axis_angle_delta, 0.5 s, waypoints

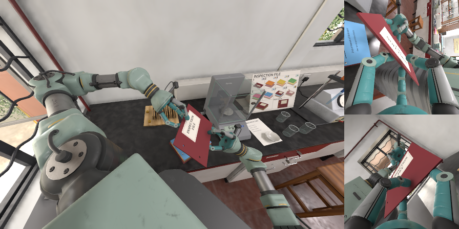R 419 145 1124, -36 81 47, -19 43 -88, 58, tips 0 15 131, 39 28 147, -38 28 147. L 343 238 1184, 22 -81 -54, 22 -50 84, 30, tips 0 20 147, 22 -12 146, -21 -12 147. Base. Head 43 45. Camera 85 59 1529, 51 48 -71, 68 -73 0

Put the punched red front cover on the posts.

right position: 0.7 -1.3 -1.3; rotation: -0.82 0.10 -0.56 0.9; gripper: 4.3; thumb: 0.0 1.4 -1.7; index: -0.6 -1.2 -0.1; middle: 0.7 -1.3 -0.1
left position: -0.5 1.8 0.9; rotation: 0.93 0.37 -0.03 1.1; gripper: 2.5; thumb: 0.0 -0.1 0.0; index: -0.4 0.4 0.0; middle: 0.3 0.3 -0.1
base: 0.0 0.0 0.0
